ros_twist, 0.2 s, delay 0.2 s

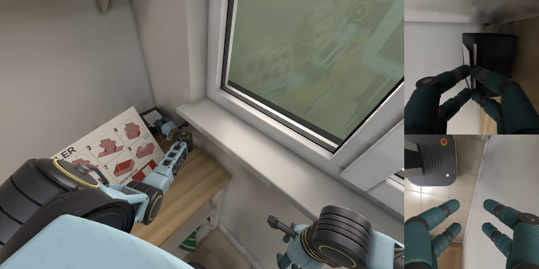R 310 -93 161, 5 0 -100, 100 0 5, 30, tips 19 -23 131, 19 23 131, -19 23 131, -19 -23 131. L 507 570 85, 25 94 -24, -6 -23 -97, 0, tips 18 3 131, 19 -8 131, -19 -6 131, -19 6 130. Base. Head 35 48. Camera 119 47 695, 55 38 -75, 57 -82 0

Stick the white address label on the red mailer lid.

right_twist: {linear: {x: 0.000, y: 0.000, z: 0.000}, angular: {x: 0.00, y: 0.00, z: 0.00}}
right_gripper: {position: 0.030}
right_thumb: {thumb_x: 0.000, thumb_y: 0.000, thumb_z: 0.000}
right_index: {index_x: 0.000, index_y: 0.000, index_z: 0.000}
right_middle: {middle_x: 0.000, middle_y: 0.000, middle_z: 0.000}
right_ring: {ring_x: 0.000, ring_y: 0.000, ring_z: 0.000}
left_twist: {linear: {x: -0.010, y: -0.021, z: 0.061}, angular: {x: 0.18, y: -0.06, z: -0.08}}
left_gripper: {position: 0.000}
left_thumb: {thumb_x: 0.000, thumb_y: 0.000, thumb_z: 0.000}
left_index: {index_x: 0.000, index_y: 0.000, index_z: 0.000}
left_middle: {middle_x: 0.000, middle_y: 0.000, middle_z: 0.000}
left_ring: {ring_x: 0.000, ring_y: 0.000, ring_z: 0.000}
cmd_vel: {linear: {x: 0.000, y: 0.000}, angular: {z: 0.00}}
head: {pan: 0.00, tilt: 0.00}
